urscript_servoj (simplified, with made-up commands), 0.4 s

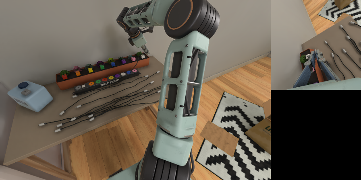R joints 45 37 49 83 -67 67 -59, 619 -284 963, 22 -56 -80, -94 9 -33, 6. Torso joints 209. Base. Camera -7 100 1347, 63 -30 -71, -43 -90 0
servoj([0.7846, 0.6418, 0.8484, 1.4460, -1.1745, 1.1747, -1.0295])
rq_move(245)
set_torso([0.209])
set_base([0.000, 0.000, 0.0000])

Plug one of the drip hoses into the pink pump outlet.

servoj([0.8957, 0.5114, 0.9844, 1.5029, -0.8622, 1.1756, -0.9554])
rq_move(255)
